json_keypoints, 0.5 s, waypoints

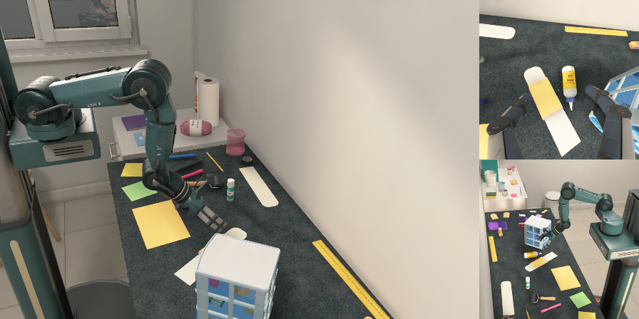R 421 -248 151, 66 -9 -74, 3 -99 14, 75, tips 0 -46 123, 10 43 123, -10 43 123. Camera 154 -1012 834, 34 78 -52, 93 -37 4
{"arm": {"points": [341.8, -236.8, 240.0, 420.0, -200.5, 144.0, 422.7, -294.5, 157.7], "thumb": [0.0, -46.5, 122.6], "index": [9.7, 43.0, 123.2], "middle": [-9.7, 43.0, 123.2]}}

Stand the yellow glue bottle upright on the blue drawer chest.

{"arm": {"points": [358.8, -263.8, 183.4, 432.1, -240.0, 81.8, 434.9, -324.0, 100.7], "thumb": [0.0, -40.4, 122.6], "index": [9.7, 38.6, 123.2], "middle": [-9.7, 38.6, 123.2]}}
